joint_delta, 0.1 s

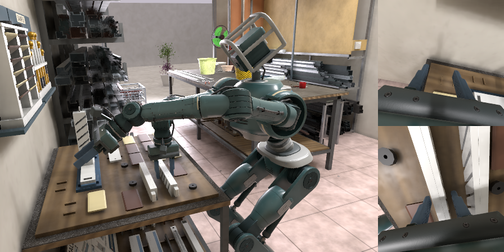R joints 87 -4 -86 66 -95 92 -19, 479 90 43, 0 0 -100, 100 -1 0, 45. L joints 111 26 -118 62 -105 38 -129, 762 216 208, 83 -1 -56, -1 -100 0, 54. Torso joints 180. Base. Camera 701 1028 532, -31 -90 -30, -94 34 -3

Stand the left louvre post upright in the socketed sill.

R500500500500500500500465 B500500500
